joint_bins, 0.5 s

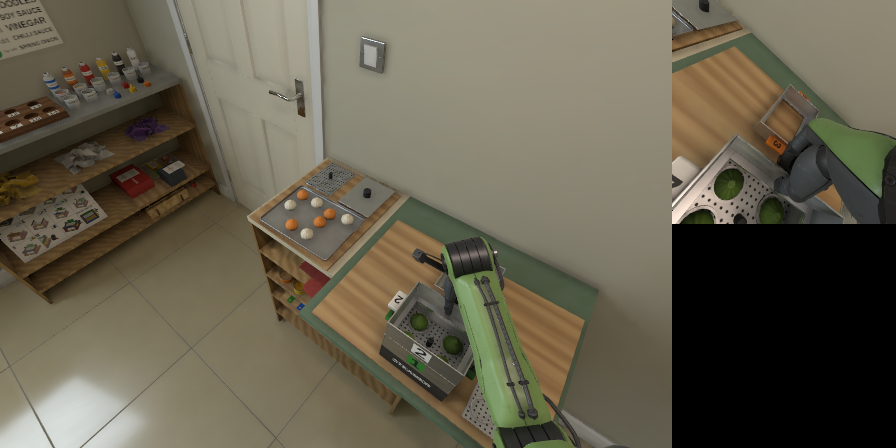R joints 10 18 102 -102 42, 450 -303 157, -29 13 -95, 65 -69 -30, 0, tips 15 39 124, 23 54 125, 7 53 125, -10 43 56. Torso joints 868. Base. Camera 129 -9 822, 67 -8 -74, -11 -99 0

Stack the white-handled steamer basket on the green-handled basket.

125 128 130 132 129 5 128 117 131 129 135 130 128 133 130 128 128 128 128 128 128 128
